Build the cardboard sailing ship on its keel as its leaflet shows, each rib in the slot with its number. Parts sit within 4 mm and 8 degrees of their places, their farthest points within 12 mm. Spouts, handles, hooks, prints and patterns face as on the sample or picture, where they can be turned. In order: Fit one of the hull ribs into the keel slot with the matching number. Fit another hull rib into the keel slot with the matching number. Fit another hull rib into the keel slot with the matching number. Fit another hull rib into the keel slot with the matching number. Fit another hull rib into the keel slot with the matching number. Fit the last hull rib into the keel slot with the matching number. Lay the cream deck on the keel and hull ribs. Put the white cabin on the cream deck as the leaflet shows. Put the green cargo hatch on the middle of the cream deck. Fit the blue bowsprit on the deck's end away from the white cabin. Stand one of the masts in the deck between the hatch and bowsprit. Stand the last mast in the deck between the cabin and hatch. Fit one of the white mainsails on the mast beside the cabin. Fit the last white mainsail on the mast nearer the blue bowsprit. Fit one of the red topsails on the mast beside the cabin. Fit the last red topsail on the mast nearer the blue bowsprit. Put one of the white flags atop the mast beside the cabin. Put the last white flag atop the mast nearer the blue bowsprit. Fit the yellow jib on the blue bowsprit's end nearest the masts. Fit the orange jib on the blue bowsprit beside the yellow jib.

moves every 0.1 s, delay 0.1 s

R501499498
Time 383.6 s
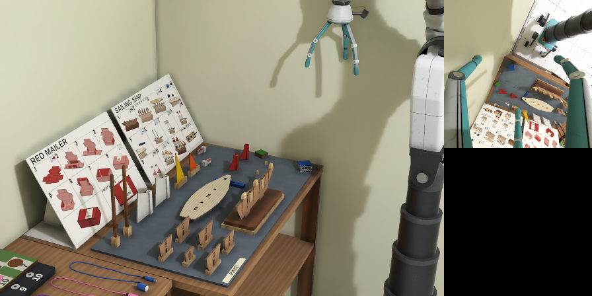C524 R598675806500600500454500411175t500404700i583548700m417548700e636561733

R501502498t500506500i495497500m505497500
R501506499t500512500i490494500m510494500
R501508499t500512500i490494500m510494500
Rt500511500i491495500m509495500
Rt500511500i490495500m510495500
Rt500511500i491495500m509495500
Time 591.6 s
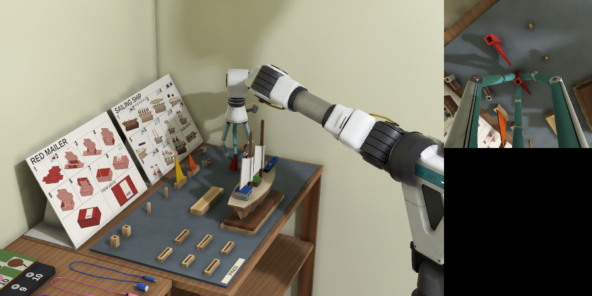C524 R516766815500600500507500400013t500486697i510506697m489507698e540666728

R501477499
R501458498i487493495
R502443497
R503433490i486494495
R504431482
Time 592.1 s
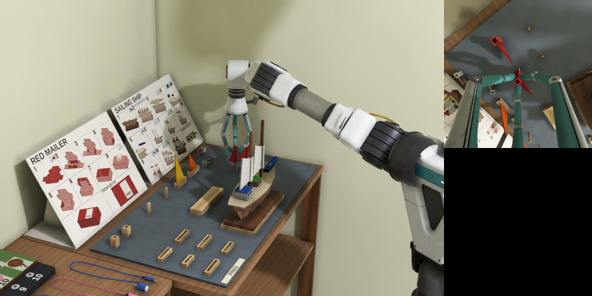C524 R516756815500600500507500400012t500486697i510505698m489507698e540663726

R504434470
R505438459
R506442452
R507444448e493465455
R508446447
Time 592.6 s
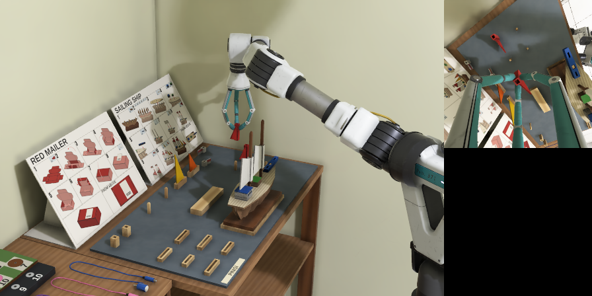C524 R517730804500600501507501400012t500486697i510505698m489506698e535648711

R507447447
R507447447499500500500i486495495
R506447447
R507447447
R507447447
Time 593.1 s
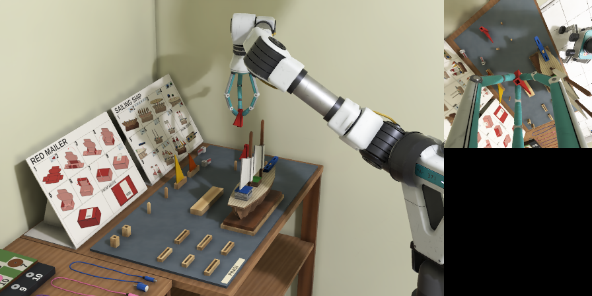C524 R519708782499600501507501400012t500486697i509505698m489506698e534634689

R507450445
R507455442
R508467436499499500500
R509480432
R509491429i486496495m515491494
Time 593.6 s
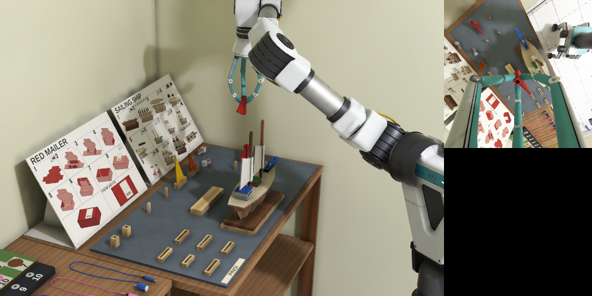C524 R521690759499600501507501400012t500486697i509505698m489506698e537627667

R508496431498500499500
R507499442
R506499457
R504500474499500500500
hold
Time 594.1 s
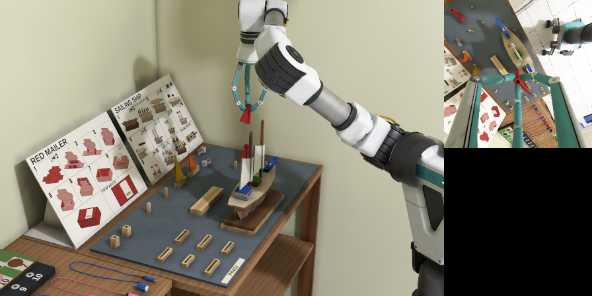C524 R523688734500600500507500400012t500486697i509506698m489506698e539628643

hold
hold
R502499500
hold
R503498498
R505498496501501500500
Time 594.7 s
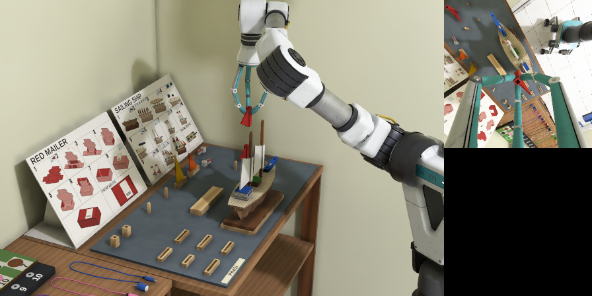C524 R523688731499600499507499400012t500486697i509506698m489506698e540628641

R506498493501502500500
R507499492
R506500492501502500500
R506504494
R505506495501501500500
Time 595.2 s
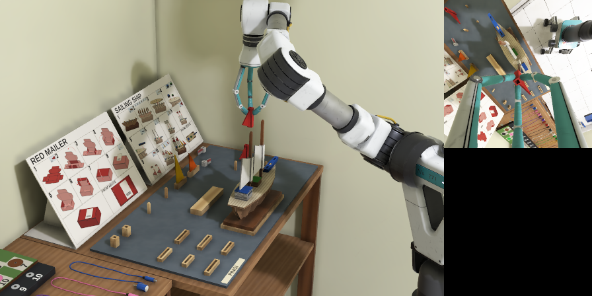C524 R525688728500600500506500400012t500486697i509506698m489506698e540629638

R503506497
R502505498
R502505499
R502505500
R502506500
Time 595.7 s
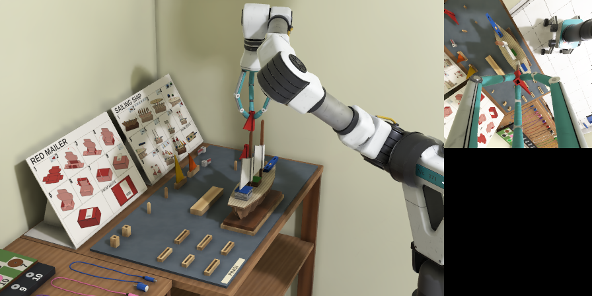C524 R525691727500600501505501400012t500486697i509506698m489506698e540631636

R502507500
R502509500e498502502
R502512500
R501516500
R501524500
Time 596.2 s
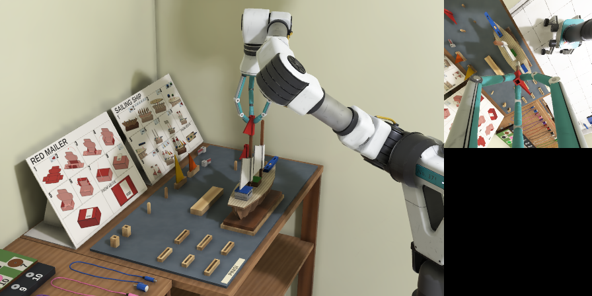C524 R525694727500600501505501400012t500486697i509506698m489506698e540631636

R501534500t499508498i486496494m516491493
R501537500
R501534500
R502526500
R502518500
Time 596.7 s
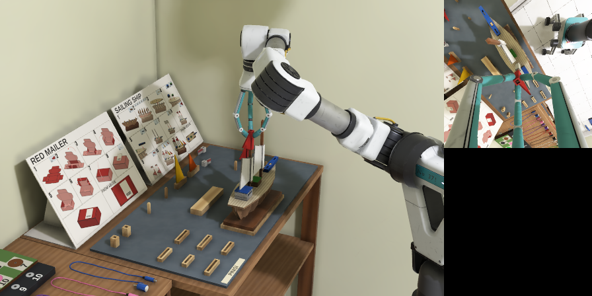C524 R525707728500600501505501400012t500486697i509506697m489506698e536636635

R502512500
hold
hold
hold
R502498499
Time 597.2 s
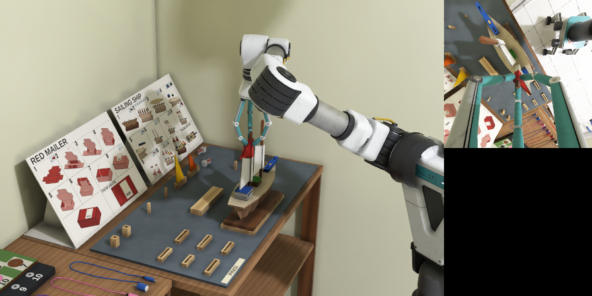C524 R525712728500600501505501400012t500486697i509506697m489506698e535638635

Rt499506498i490497496m513493495
Rt500502500i497499499m504498499
R502496499t500499500i501500500m499500500
R502488500t500499500m499500500
R501478500
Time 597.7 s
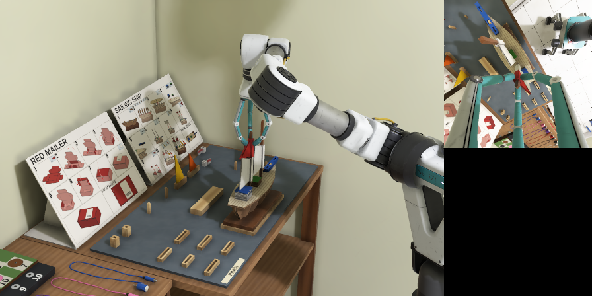C524 R525712728500600501505501400015t500485698i511506698m487507698e535638635

R502466503i499500500
R502460509
R504467524
R505480541i499500499
R506491556m502499499
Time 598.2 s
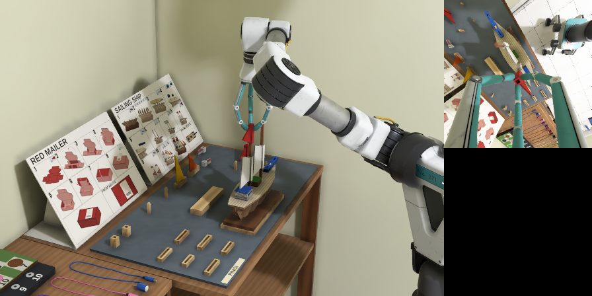C524 R525700732500600501505501400018t500485698i511507698m485510699e537634638

R507496566t500501500m503496498
R507499569i497497499m504497498e494492569
R507501565t500499501i503501501m498501501
R506508550t500497501i505502502m497502502
R505515534t500497501i505502502m496502502
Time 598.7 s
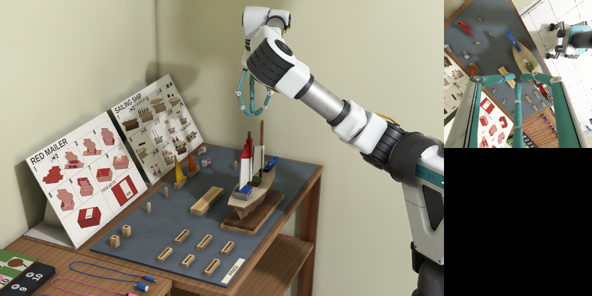C524 R528699757500600500505500400017t500485698i512507698m487507698e535629662

R504521518t500497501i503501501m498502501
R503521507
R502515502m499501500
R502508500
hold
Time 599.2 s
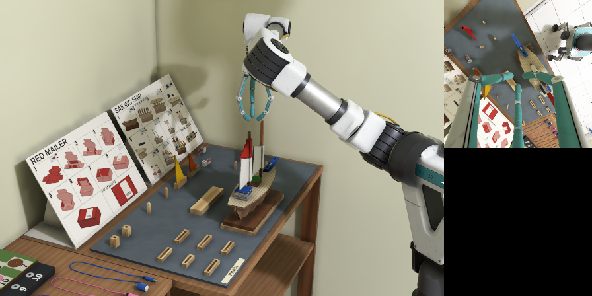C524 R528707764500600501505501400024t500481699i516509699m484510699e533631671

hold
hold
B500499500
B496492500
B490480500
B484466500
